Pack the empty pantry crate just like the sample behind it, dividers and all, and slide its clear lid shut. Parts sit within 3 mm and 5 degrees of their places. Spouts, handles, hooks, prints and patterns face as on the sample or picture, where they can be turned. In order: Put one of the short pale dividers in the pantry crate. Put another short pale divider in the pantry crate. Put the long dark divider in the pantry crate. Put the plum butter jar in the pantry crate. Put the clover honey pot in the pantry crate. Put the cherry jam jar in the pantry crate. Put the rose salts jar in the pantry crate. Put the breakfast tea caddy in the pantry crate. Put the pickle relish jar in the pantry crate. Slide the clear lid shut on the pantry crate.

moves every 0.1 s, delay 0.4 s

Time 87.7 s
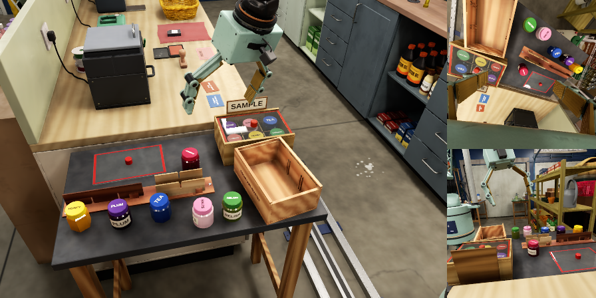C540 R499620432470594514418482446176e595455382

hold
B496500500
B486500500
B472500500
B458500500
B448500500
B442500500
B441500500
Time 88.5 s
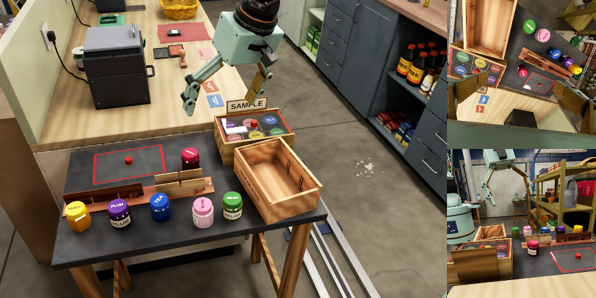C540 R499621431470595513418482446176e595455380

B443500500
B448500500
B457500500
B470500500
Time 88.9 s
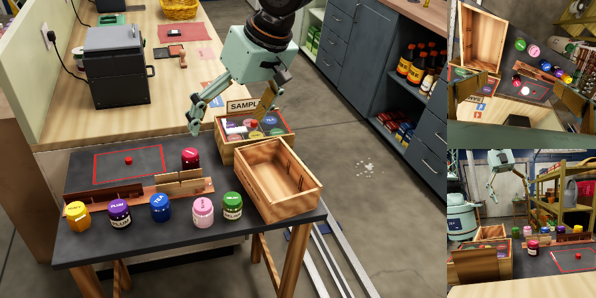C540 R504620408470595514418482446176e600455361

B485500500
hold
hold
hold
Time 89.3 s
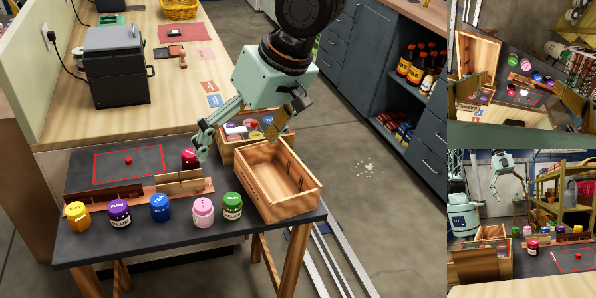C540 R509620390470594514418482446176e605455339

hold
hold
R499500501500501500460
R495502503498504500460
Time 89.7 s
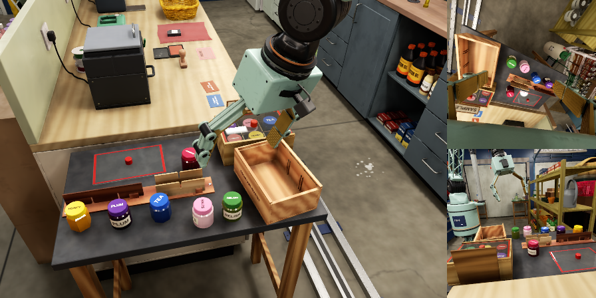C540 R509620386470594514418482446176e606455336

R490504507496507501460
R484507512494511501460
R479507515492515501460
R476508517492517501460
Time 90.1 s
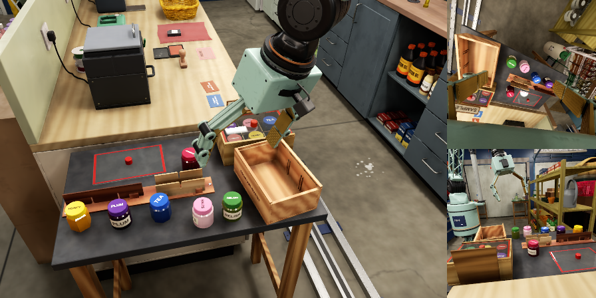C540 R509620387470594514417482447176e605455336

R475509518492518502460
R475509518492518503460
R473510519491517503460
R469512522491517503460
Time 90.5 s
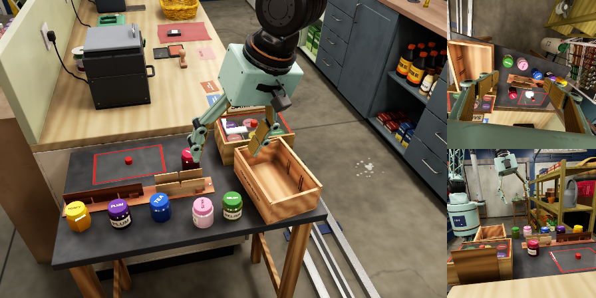C540 R503622391472595511411478461130e600459340

R465514525492518503460
R465514525492518503460
R467514524492518503472
R470513522492518503500
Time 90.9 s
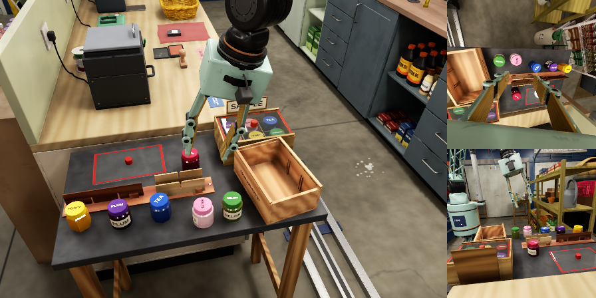C540 R491627399472596505404473492065e592467348

R472513520492517504500
R476512518492517504500
R479511517492518504500
R482511514492518503500
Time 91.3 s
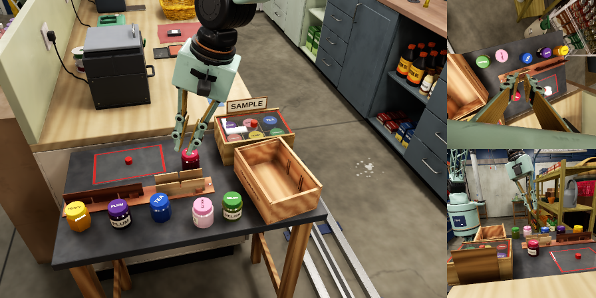C540 R477633409472596500406473520016e582480357

R484511513492518503500
R487511511492518503500
R490510509492518503500
R493510507492518503500
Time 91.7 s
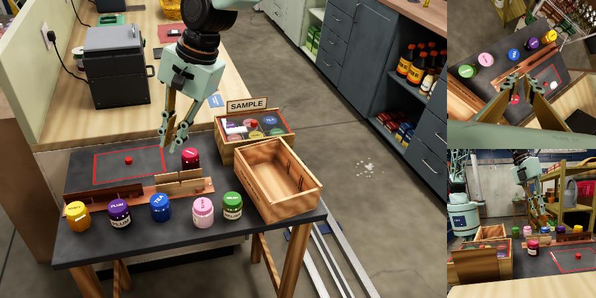C540 R468637416469595496414474544016e576490365

R496509506492518503500
R502510503492518503500
R508512499492517502500
R516514494491517502500
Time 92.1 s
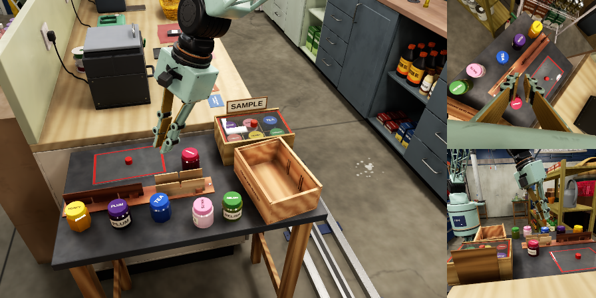C540 R463642421466594493429479567016e572498370

R523516491491517502500
R528516489492517502500
R527515488492515501500
R520511490494511500500
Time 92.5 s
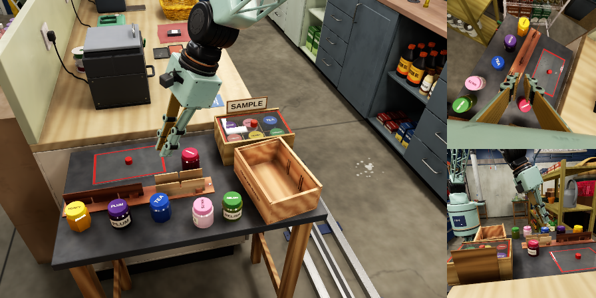C540 R464647422461591491452488587016e573499373

R512507494496506500500
R505502497498503499500
hold
hold
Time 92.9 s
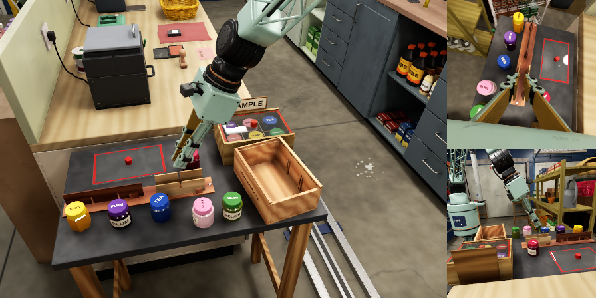C540 R474653417456589490474497596016e578495374

hold
R498511499
R496522497
R494530497500499500500
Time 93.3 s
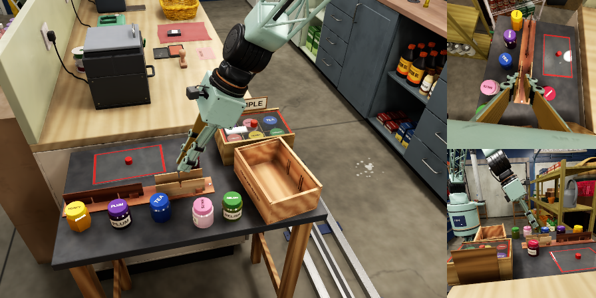C540 R476654416455589490478500598016e579494374

R495529497
R495524498
R495520498
R495515499
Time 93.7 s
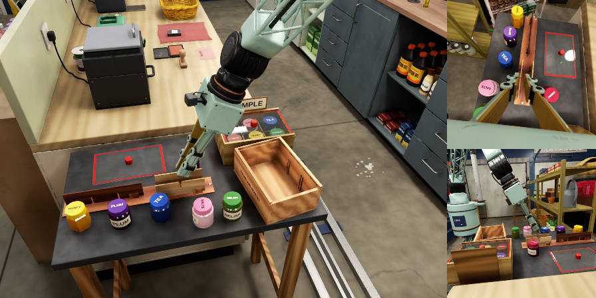C540 R476658416456589490478500598016e577497375

R497512499
R498508499
hold
hold
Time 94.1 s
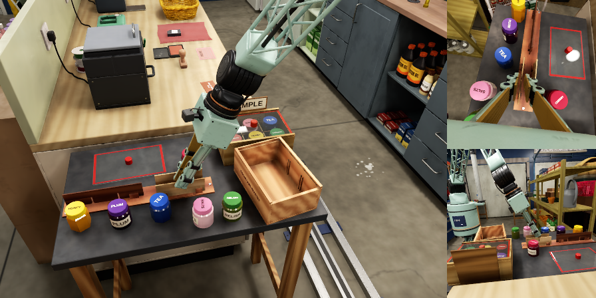C540 R473669415456589490477500597016e572504377

R500500501500500500484
hold
hold
hold
hold
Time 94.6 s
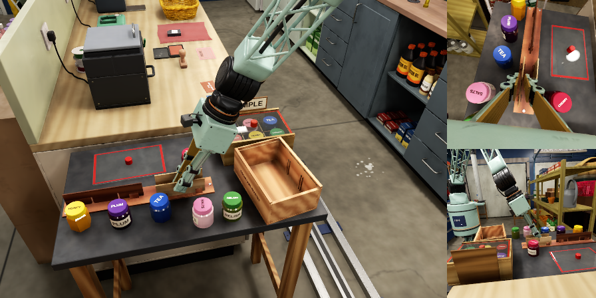C540 R472672414456589490477500597016e570506378

hold
hold
hold
R500489500
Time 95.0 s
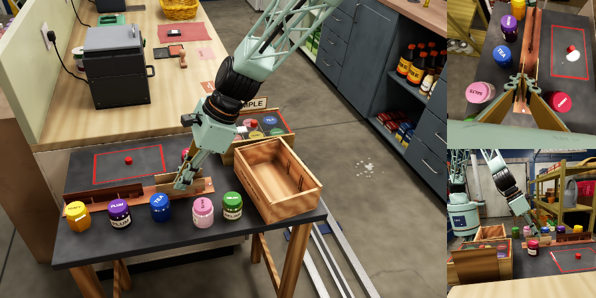C540 R472672415456589490477500597002e570506378

R501477500
R504462500500501500500
R509458499
R525462499499502499500
R541473499499502499500
R551484499499502500500
R554488499499502499500
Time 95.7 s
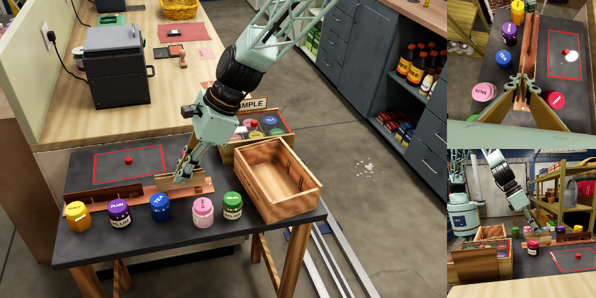C540 R473664415455589490478499598002e574501375

R555490499499502498500
R555490498499502498500
R556491498499502498500
R556492499499502498500
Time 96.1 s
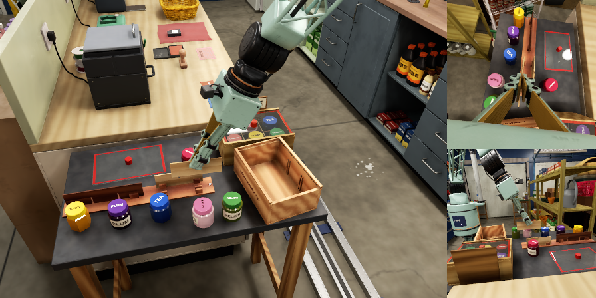C540 R487651414454588492481499598002e585486373

R556497498
R555501498498501498500
R551505499499502498500
R545507499499502498500
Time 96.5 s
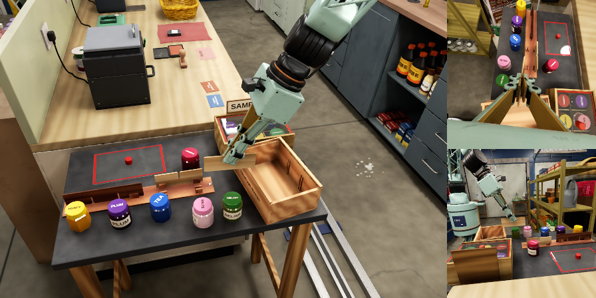C540 R510647414453588494485498599002e599476372

R533508499
R522506499
R511504499
hold
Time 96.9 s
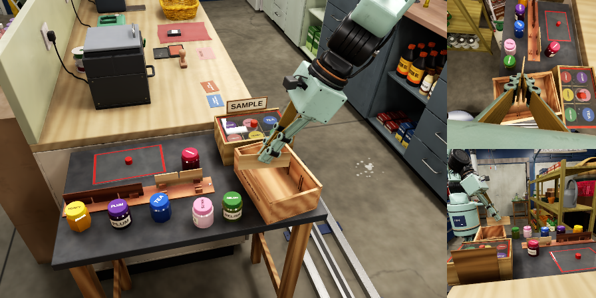C540 R532646414453588495488499599002e611469374

R500501500500501499500
hold
R500500500
hold
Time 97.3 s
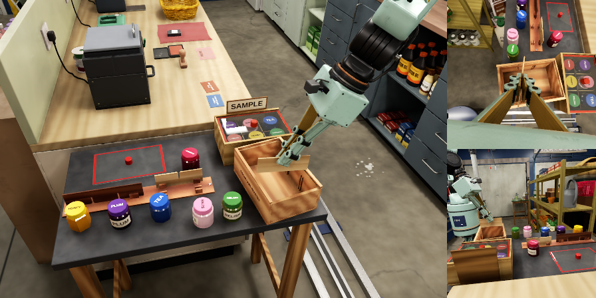C540 R542648414454589495489500599002e615468376

hold
R500507500
R500512501
R499514501500499500500
